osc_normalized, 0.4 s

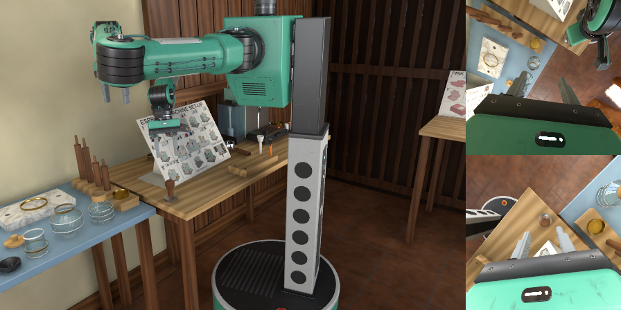R 339 268 180, -16 21 -97, 81 59 -1, 52. L 454 361 389, 1 0 -100, -100 -1 -1, 64. Base. Camera -339 1318 628, 35 -87 -35, -93 -37 -2

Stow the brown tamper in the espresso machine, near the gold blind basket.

[-0.035, 0.007, -0.235, 0.009, -0.003, 0.000, 0.05, 0.000, 0.000, 0.000, 0.000, 0.000, 0.000, -0.17, 0.000, 0.000, 0.000]
